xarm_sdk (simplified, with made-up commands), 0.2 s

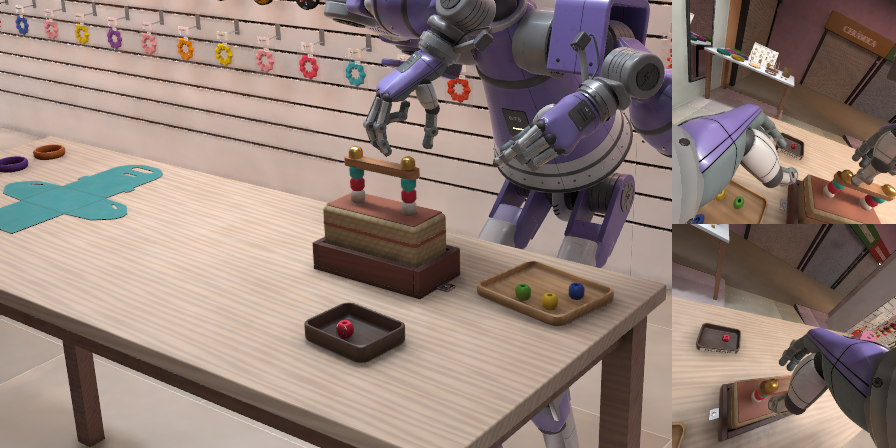R 542 106 226, 0 1 -100, 80 -61 -1, 51, tips 15 14 124, 24 80 125, 6 80 125, -10 40 65. L 512 261 226, 30 -76 -57, -93 -37 0, 22, tips 15 -21 124, 15 -73 125, 6 -43 74, -10 -40 66. Base. Camera 1856 1077 736, -71 -60 -36, -63 77 -5
right.set_servo_cartesian([542.4, 105.7, 225.6, -179.6, -0.8, 52.7])
right.set_gripper_position(453)
right.move_thumb(14.8, 14.0, 124.4)
right.move_index(24.0, 80.1, 125.2)
right.move_middle(6.4, 80.2, 125.4)
right.move_ring(-9.8, 40.0, 65.4)
left.set_servo_cartesian([512.3, 261.1, 226.0, 179.8, -55.3, -68.2])
left.set_gripper_position(192)
left.move_thumb(15.0, -21.4, 124.1)
left.move_index(15.2, -72.8, 125.5)
left.move_middle(6.4, -43.5, 74.0)
left.move_ring(-9.9, -40.2, 65.8)
base.move(0.0, 0.0, 0.0)

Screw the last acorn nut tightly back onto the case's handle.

right.set_servo_cartesian([543.6, 75.4, 235.8, -179.1, -7.1, 54.2])
right.set_gripper_position(621)
right.move_thumb(14.5, 4.0, 124.2)
right.move_index(23.7, 89.2, 125.1)
right.move_middle(6.4, 89.3, 125.4)
right.move_ring(-9.8, 40.0, 65.6)
left.set_servo_cartesian([512.3, 260.5, 226.0, 179.8, -55.3, -68.2])
left.move_thumb(15.3, -21.5, 124.1)
left.move_index(15.2, -72.0, 125.4)
left.move_middle(6.4, -43.6, 74.2)
left.move_ring(-9.9, -40.0, 65.4)
base.move(-0.1, 0.1, 0.0)
